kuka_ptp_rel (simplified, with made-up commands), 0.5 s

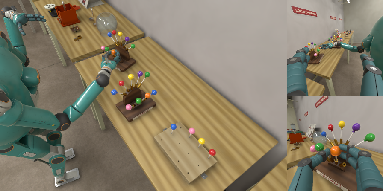R joints 46 -1 -6 87 66 -42 34, 610 94 973, 55 83 3, 83 -55 4, 19, tips 0 -19 145, 12 18 146, -12 17 146. L joints 17 29 82 130 -47 107 -119, 230 354 1115, 53 -85 -7, -84 -51 -18, 126, tips 0 75 145, 12 -74 147, -12 -74 147. Torso joints 448. Base. Camera 368 -861 1690, 28 59 -76, 90 -43 0

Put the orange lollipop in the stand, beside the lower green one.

R: PTP_REL {A1 -1.18, A2 0.64, A3 0.11, A4 3.08, A5 -1.10, A6 -1.22, A7 2.21}
R: GRIP(43.3)
R: SET_thumb({thumb_x 0.0, thumb_y -13.2, thumb_z 0.3})
R: SET_index({index_x 0.0, index_y 12.9, index_z 0.1})
R: SET_middle({middle_x 0.0, middle_y 11.2, middle_z 0.1})
L: PTP_REL {A1 -0.09, A2 -0.06, A3 0.15, A4 0.23, A5 0.18, A6 -0.05, A7 0.12}
